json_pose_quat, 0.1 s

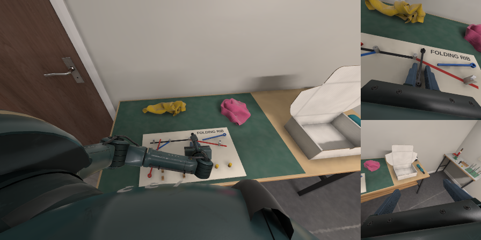R 214 -577 568, 87 -11 -48, 12 -89 43, 110. L 477 125 26, 72 38 -58, 46 -89 0, 20. Base. Head 24 48. Camera 101 32 634, 61 27 -75, 41 -91 0
{"right": {"position": [0.214, -0.577, 0.568], "rotation": [0.159, 0.844, 0.165, 0.485], "gripper": 0.110}, "left": {"position": [0.477, 0.125, 0.026], "rotation": [0.110, -0.863, -0.211, -0.446], "gripper": 0.020}, "base": [0.000, 0.000, 0.000], "head": [0.421, 0.843]}

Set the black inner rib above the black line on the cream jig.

{"left": {"position": [0.476, 0.126, 0.026], "gripper": 0.000}}
